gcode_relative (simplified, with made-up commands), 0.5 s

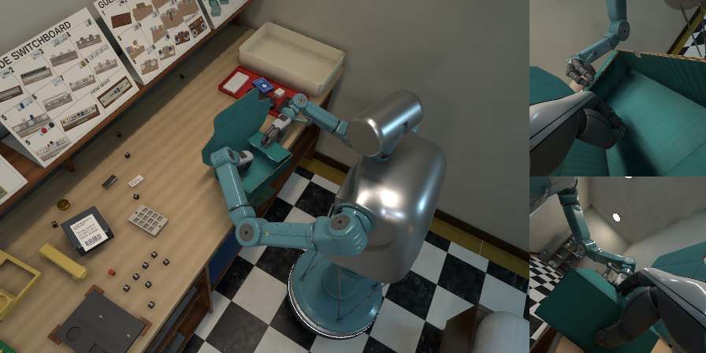R 509 -111 868, 3 68 -73, 14 72 68, 78, tips 15 2 124, 22 93 125, 4 96 125. L 554 21 817, 10 -10 -99, 19 98 -8, 0, tips 15 -43 123, 21 -49 125, 7 -47 124. Base. Camera 121 792 2017, 23 -53 -81, -86 -50 8

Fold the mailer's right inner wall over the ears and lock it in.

T1 G91 G1 X-0.2 Y0.9 Z-15.4 A-13.7 B2.1 C-0.6 S65.1
T1 M100 (thumb) 0.2 6.2 0.2
T1 M100 (index) -0.1 -6.1 0.0
T1 M100 (middle) 0.0 2.8 0.2
